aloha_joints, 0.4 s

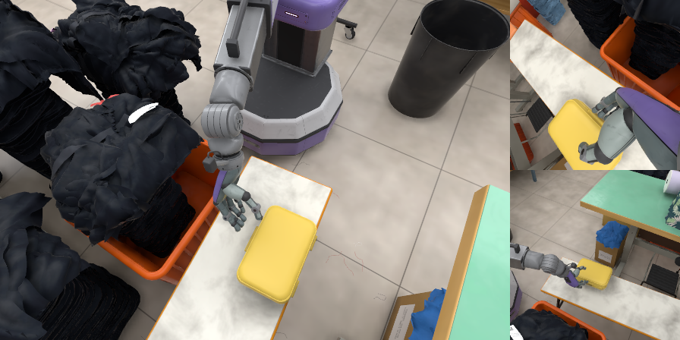R joints -19 82 142 15 -50 96, 740 314 139, 24 85 -47, 41 -53 -74, 57, tips 15 11 122, 21 84 123, 4 84 123, -12 84 120, -28 85 106. Torso joints 364. Camera 887 455 764, -38 -27 -89, -52 85 -4
[-0.333, 1.437, 0.142, 0.256, -0.878, 1.682, 0.62, 0.015, 0.011, 0.122, 0.021, 0.084, 0.123, 0.004, 0.084, 0.123, -0.012, 0.084, 0.120, -0.028, 0.085, 0.106, 0.364]

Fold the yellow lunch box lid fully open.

[-0.368, 1.432, 0.193, 0.087, -1.115, 1.851, 0.62, 0.015, 0.011, 0.122, 0.021, 0.083, 0.124, 0.004, 0.084, 0.123, -0.012, 0.084, 0.120, -0.028, 0.085, 0.106, 0.364]
